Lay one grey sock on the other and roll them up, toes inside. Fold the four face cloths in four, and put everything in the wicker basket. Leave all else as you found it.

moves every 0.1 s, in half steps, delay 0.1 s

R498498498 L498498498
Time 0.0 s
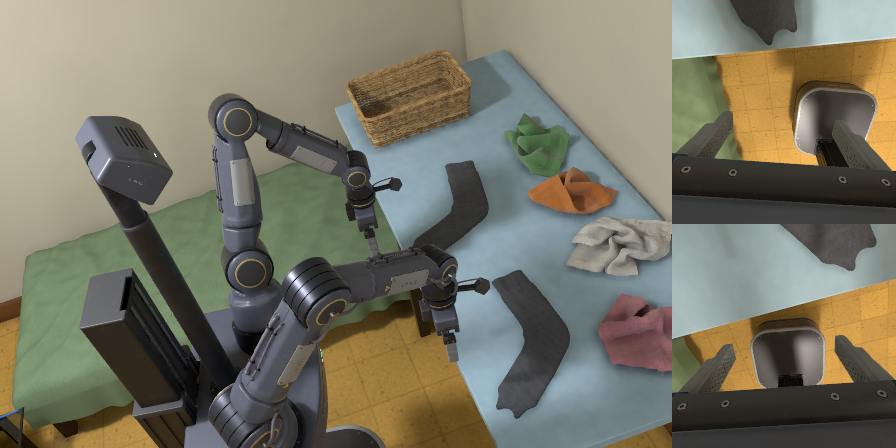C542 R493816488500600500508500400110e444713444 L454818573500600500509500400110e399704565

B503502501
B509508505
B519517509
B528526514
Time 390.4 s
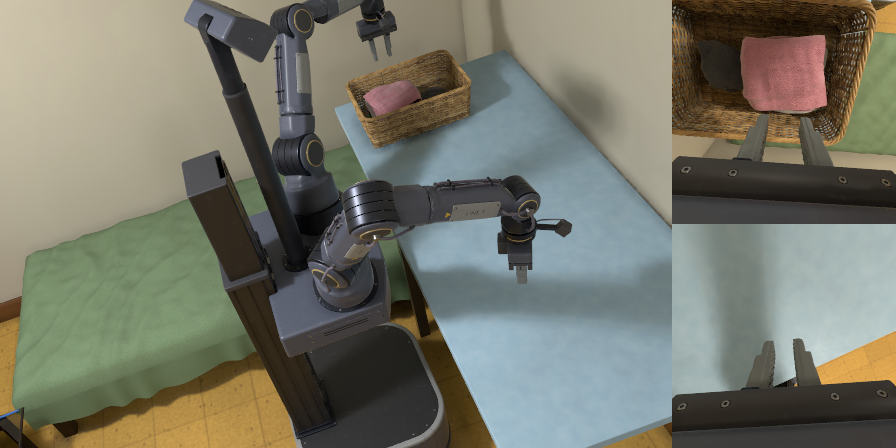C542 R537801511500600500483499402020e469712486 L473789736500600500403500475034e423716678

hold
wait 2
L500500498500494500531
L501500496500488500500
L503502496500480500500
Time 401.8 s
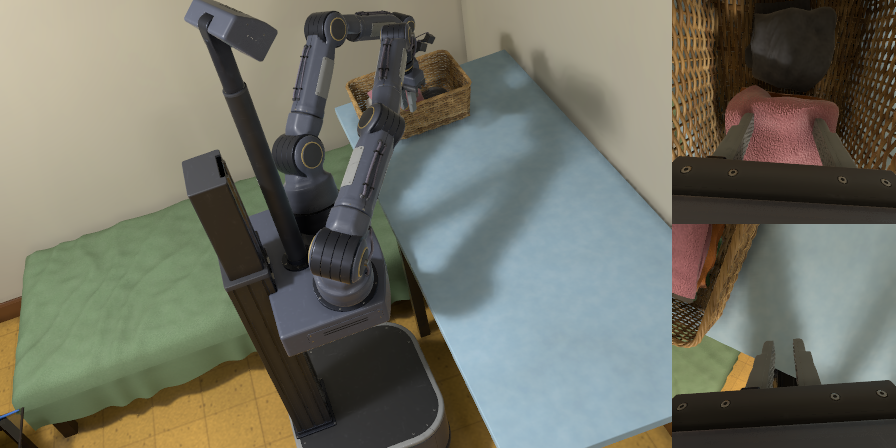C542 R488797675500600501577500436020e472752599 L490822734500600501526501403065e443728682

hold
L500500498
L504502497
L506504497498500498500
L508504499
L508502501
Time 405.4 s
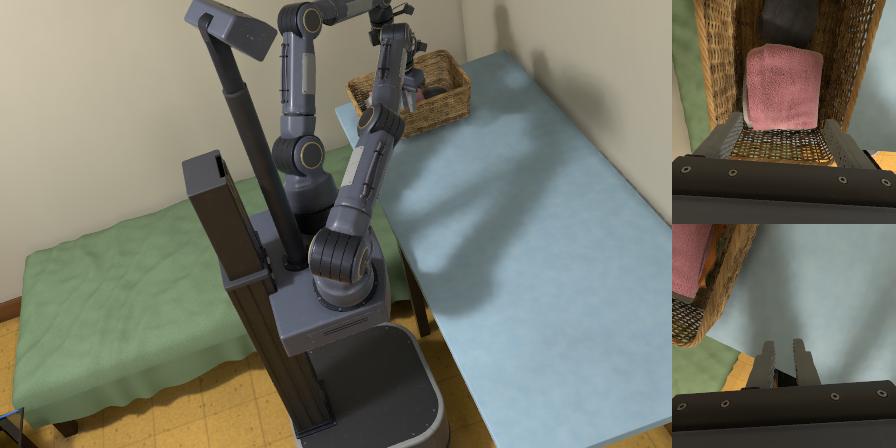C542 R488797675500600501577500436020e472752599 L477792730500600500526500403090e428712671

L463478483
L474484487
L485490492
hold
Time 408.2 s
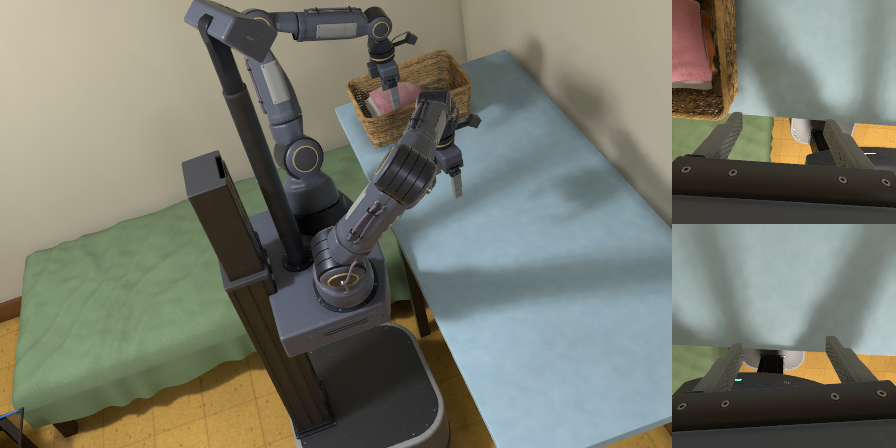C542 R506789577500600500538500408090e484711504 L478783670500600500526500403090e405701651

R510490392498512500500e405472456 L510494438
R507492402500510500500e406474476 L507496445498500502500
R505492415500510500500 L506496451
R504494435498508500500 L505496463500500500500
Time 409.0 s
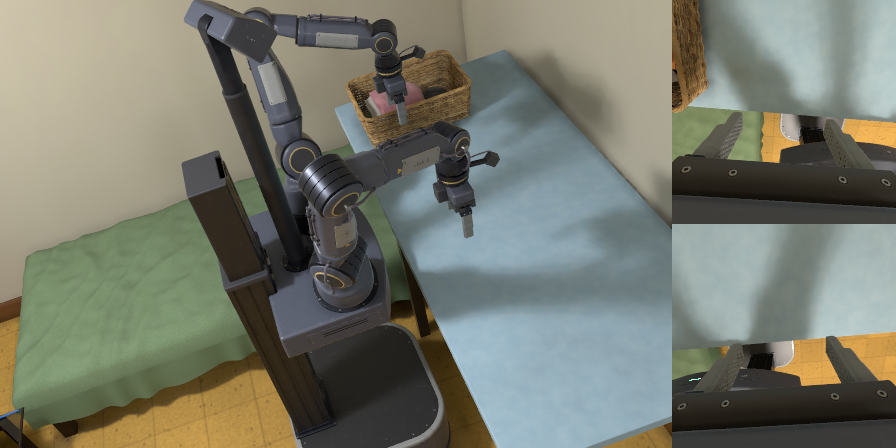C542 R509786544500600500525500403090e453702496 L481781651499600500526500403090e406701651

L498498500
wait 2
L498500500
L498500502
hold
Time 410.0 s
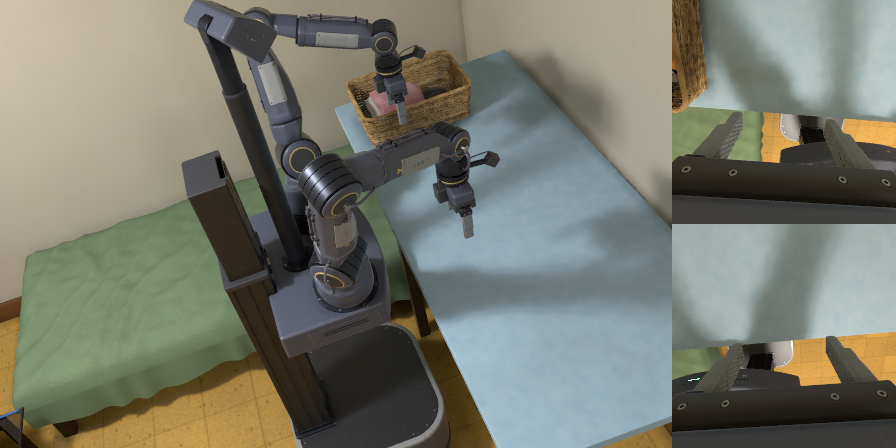C542 R509786544500600499525499403090e453702496 L481782651499600500526500403090e406701651

hold
hold
hold
hold
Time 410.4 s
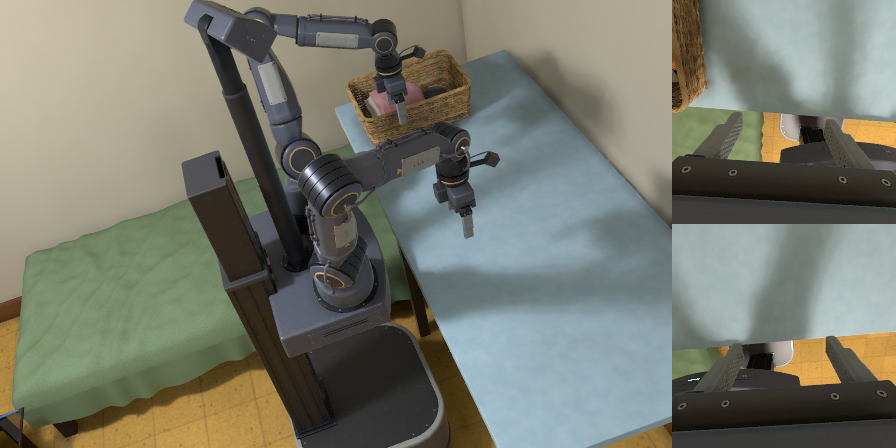C542 R509786544500600499525499403090e453702496 L481782651499600500526500403090e406701651

done
